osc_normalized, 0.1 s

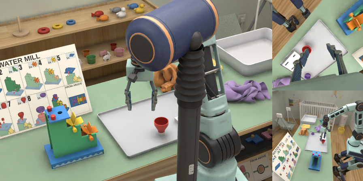R 445 98 161, 0 0 -100, 35 94 0, 75. Base. Camera -823 464 1070, 81 -22 -54, -29 -96 -3

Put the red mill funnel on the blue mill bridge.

[-0.012, -0.113, -0.046, 0.000, 0.000, 0.000, -0.09, 0.000, 0.000, 0.000]
